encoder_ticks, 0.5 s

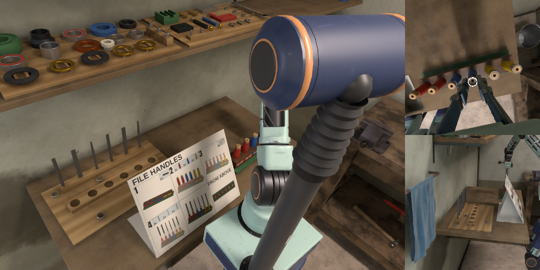R joints 33 45 -25 86 22 55 -70, 396 -427 146, -1 1 -100, 11 -99 -1, 24. Torso joints 418. Base. Camera -199 480 942, 57 -50 -65, -60 -80 9
2420,2561,1760,3021,2295,2672,1248,24,418,0,0,2048

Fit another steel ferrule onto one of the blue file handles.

2428,2588,1771,3020,2303,2647,1243,0,418,0,0,2048
